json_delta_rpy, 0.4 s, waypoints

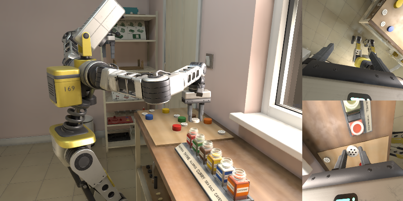R 351 -429 129, 0 0 -100, -91 41 0, 35. L 280 260 360, 0 0 -100, 0 -100 0, 110. Base. Camera -339 -1083 452, 56 79 -25, 82 -58 0

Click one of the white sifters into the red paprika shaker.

{"right": {"position": {"x": -42.7, "y": -37.6, "z": 0.3}, "rotation": {"roll": 0.2, "pitch": 0.4, "yaw": 1.0}, "grip": 0.23}, "left": {"position": {"x": -0.2, "y": -0.2, "z": 0.2}}}
